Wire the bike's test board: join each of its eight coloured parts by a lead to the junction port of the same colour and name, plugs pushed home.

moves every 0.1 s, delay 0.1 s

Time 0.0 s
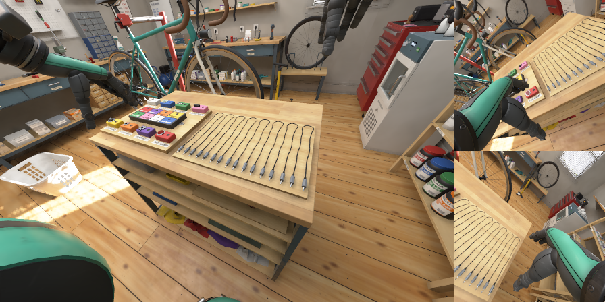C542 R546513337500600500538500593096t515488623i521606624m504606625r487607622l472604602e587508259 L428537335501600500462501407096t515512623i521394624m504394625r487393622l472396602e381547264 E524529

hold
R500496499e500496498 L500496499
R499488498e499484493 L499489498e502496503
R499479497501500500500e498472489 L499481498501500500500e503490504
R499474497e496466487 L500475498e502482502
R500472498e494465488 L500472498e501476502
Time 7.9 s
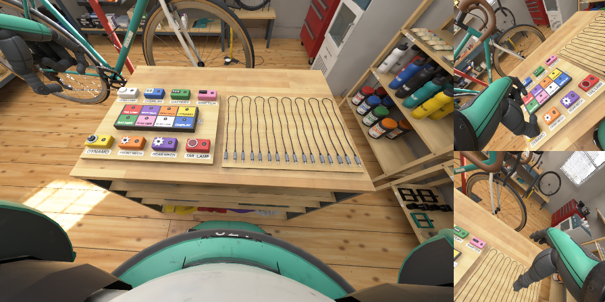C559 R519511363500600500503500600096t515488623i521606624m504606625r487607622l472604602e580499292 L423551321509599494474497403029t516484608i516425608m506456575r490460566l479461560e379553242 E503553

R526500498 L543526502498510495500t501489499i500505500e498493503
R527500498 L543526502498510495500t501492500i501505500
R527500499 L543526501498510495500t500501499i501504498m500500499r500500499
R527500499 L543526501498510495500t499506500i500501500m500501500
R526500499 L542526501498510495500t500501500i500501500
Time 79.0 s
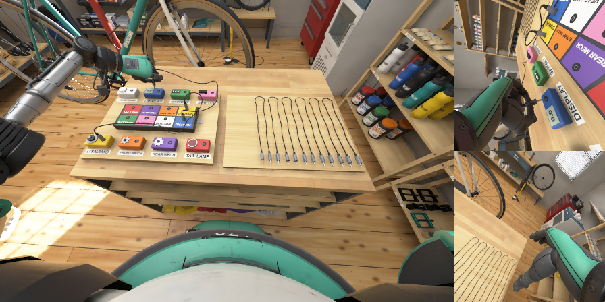C559 R582511361500600500503500600096t515488623i521606624m504606625r487607622l472604602e613509273 L425597393503581558400508495001t518465606i519443607m507455563r490457556l478458551e402555284 E503553

L503509502506500500500t500495497
L503506504
L504505504
L503505504
L502503501i501504498
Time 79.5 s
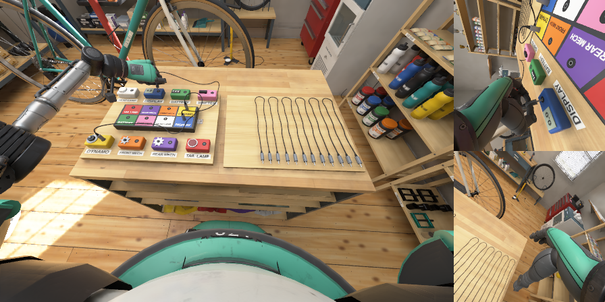C559 R582511361500600500503500600096t515488623i521606624m504606625r487607622l472604602e613509273 L426601395503577564400508495001t518465606i519443608m507455563r490457556l478458551e402558283 E503553

L500500497
L499498494499500500500
L498498493497500500500
L499498493497500500500i500505497
L500499493497500500500t501495498i500504498
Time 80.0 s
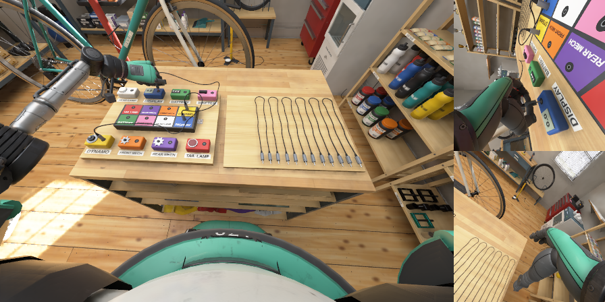C559 R582511361500600500503500600096t515488623i521606624m504606625r487607622l472604602e613509273 L426601393503579562400508495001t518465606i519443608m507455563r490457556l478458551e401558282 E503553

L500500493497500500500
L500500494497500499500i501505498
L500502496
L500503497499500500500
Lt501494498i501506497
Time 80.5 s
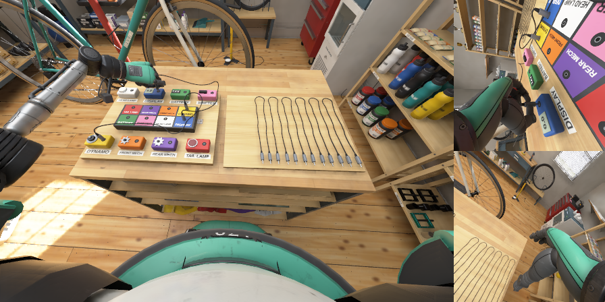C559 R582511361500600500503500600096t515488623i521606624m504606625r487607622l472604602e613509273 L426601390504581559401509495001t517465606i518443608m507455563r490457556l478458551e400557281 E503553

L500502500499500500500t501493497i501507496
Lt501492496i502508495
L500501500t501491496i502509495
Lt501489495i502510494
Lt502488494i502511493
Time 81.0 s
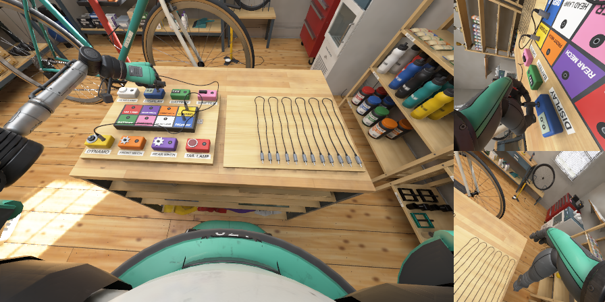C559 R582511361500600500503500600096t515488623i521606624m504606625r487607622l472604602e613509273 L426601389504582558400508495001t517465606i519443608m507455563r490457556l478458551e400557281 E503553

Lt502486493i502513492
L499501500t504478486i504520485m500501501r500500501
Lt504475483i502523482
L499501499t505475482i503524481r500500499
L499500500t505474482r500500499
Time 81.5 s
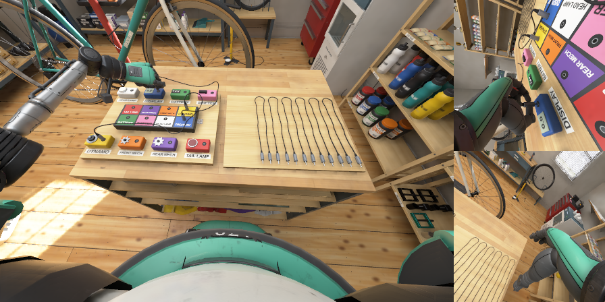C559 R582511361500600500503500600096t515488623i521606624m504606625r487607622l472604602e613509273 L426602389504582558400508495000t516464606i519443609m507456563r490457557l478458551e400557281 E503553

L498500500m500499499
L498501500
L498502499t505474481i505525479
L498503499
L497504500
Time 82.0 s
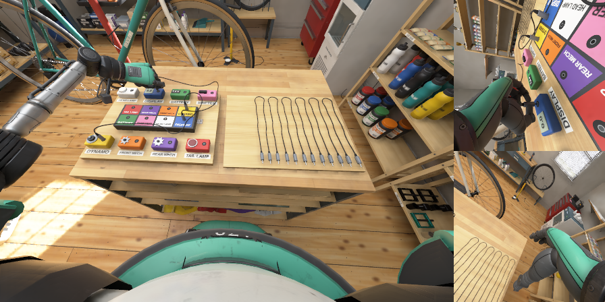C559 R582511361500600500503500600096t515488623i521606624m504606625r487607622l472604602e613509273 L426602389504581558401508495000t516464607i519442609m507455563r490457556l478458551e399558280 E503553

L497505500
L497506500
L497507500
hold
hold
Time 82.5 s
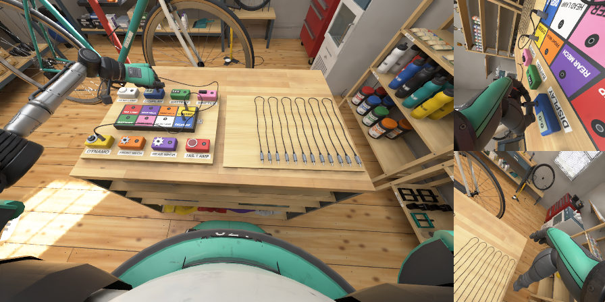C559 R582511361500600500503500600096t515488623i521606624m504606625r487607622l472604602e613509273 L425602389504581558401509495000t516464607i519442609m507455563r490457556l478458551e399558281 E503553

hold
hold
L497505499
L497506499
L497507499
L497509499
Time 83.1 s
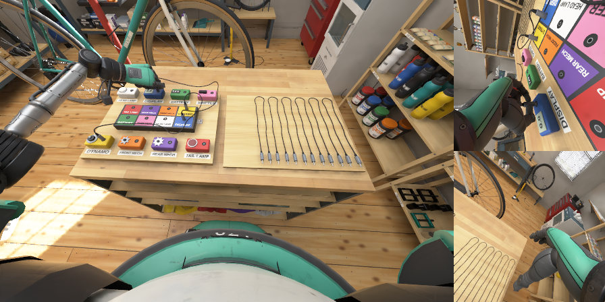C559 R582511361500600500503500600096t515488623i521606624m504606625r487607622l472604602e613509273 L425603389504581558401509495000t516464607i519442609m507455563r490457556l478458551e399558280 E503553

L497510499
L497511499
L497512499
L497513499
L497513499
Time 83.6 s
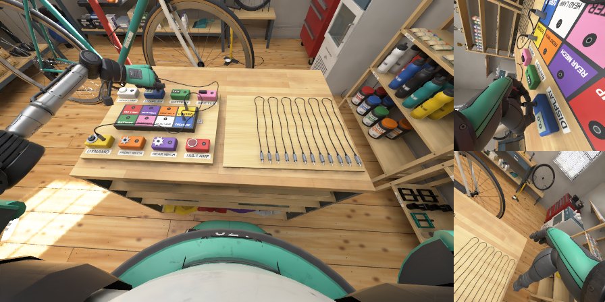C559 R582511361500600500503500600096t515488623i521606624m504606625r487607622l472604602e613509273 L425603389504581559401509495000t515463606i519442609m507455563r490457556l478458551e399559281 E503553

L497513499
hold
hold
hold
hold
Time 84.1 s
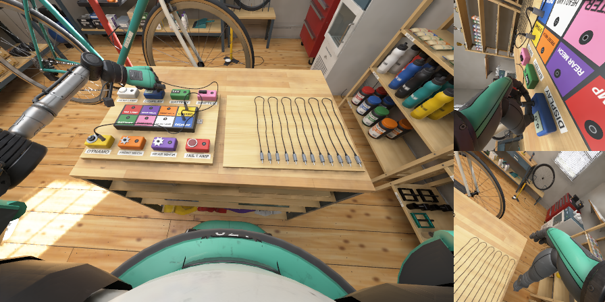C559 R582511361500600500503500600096t515488623i521606624m504606625r487607622l472604602e613509273 L425605389504581559401509495000t515463606i519441610m507454562r490457556l478458551e400559281 E503553

L498509498
Li506527478
hold
hold
L499503499t506477484i506525480m500501501
L500501500t505488494i503514489m500502504r500502504l501502502
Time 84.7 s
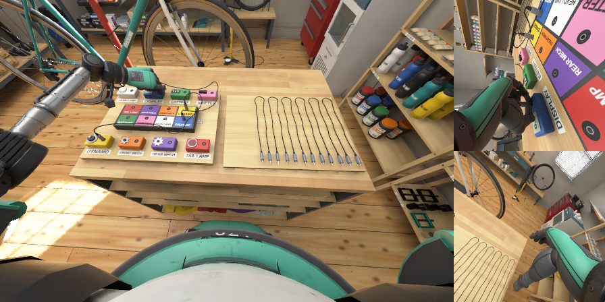C559 R582511361500600500503500600096t515488623i521606624m504606625r487607622l472604602e613509273 L425606389504581558401509495000t515463606i518441610m507454562r490457556l478458551e400559281 E503553

L500500500t503502500i500500496m500501507r500504505l500501504
L500498500t503508501i500494498m499501508r500502505l500502505
L500492498t502509500i499493498m499501507r500501504
L500485498i499494500m499500505r500500504l500500502e494492498
L500483499t500502500i500498500m500500506r500500504l501500502e494490499
